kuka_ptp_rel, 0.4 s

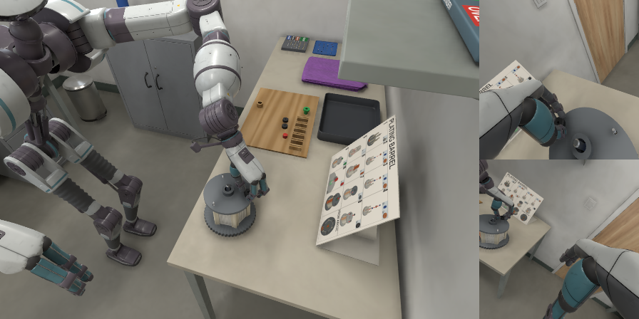R joints 26 66 36 129 72 -98 23, 514 -496 340, 0 0 -100, 100 0 0, 119, tips 21 -14 152, 30 130 154, 6 130 155. L joints 125 22 -109 95 62 -53 64, 792 -96 155, 0 1 -100, -92 40 0, 16, tips 21 -39 153, 33 -74 154, 7 -77 153. Torso joints 443. Base. Camera 915 -585 844, -20 65 -73, 96 27 -2

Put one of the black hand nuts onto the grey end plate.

R: PTP_REL {A1 0.06, A2 0.05, A3 0.01, A4 0.03, A5 0.05, A6 -0.03, A7 0.05}
L: PTP_REL {A1 -2.21, A2 2.15, A3 2.53, A4 -4.89, A5 20.84, A6 10.02, A7 -42.32}
L: GRIP(0.1)
